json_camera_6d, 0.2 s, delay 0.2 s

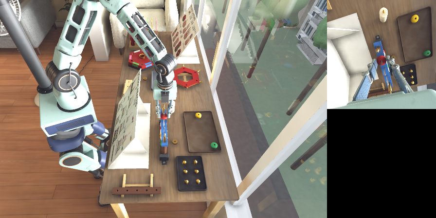R 2 21 972, -2 66 75, 100 0 3, 33. Base. Camera 921, 2 -66 -75
{"arm": {"position": [0.002, 0.021, 0.972], "rotation": [-0.024, -0.754, 0.656, 0.999, -0.003, 0.033], "gripper": 0.033}, "base": [0.000, 0.000, 0.000]}

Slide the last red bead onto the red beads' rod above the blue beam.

{"arm": {"position": [0.002, 0.029, 0.982], "rotation": [-0.024, -0.759, 0.650, 0.999, -0.004, 0.032], "gripper": 0.048}, "base": [0.000, 0.000, 0.000]}
